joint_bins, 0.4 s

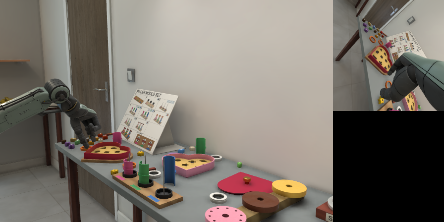R joints 40 -5 118 22 -73 -52, 482 -238 934, 13 -26 -96, 98 15 9, 30, tips 19 22 148, 20 90 150, 8 52 90, -13 49 80. Torso joints 745. Base. Camera -550 -895 1262, 94 30 -17, 31 -95 -1

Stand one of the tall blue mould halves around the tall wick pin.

117 126 130 115 134 147 67 128 128 128 128 128 128 128 128 128 128 128 128 128 128 128 128
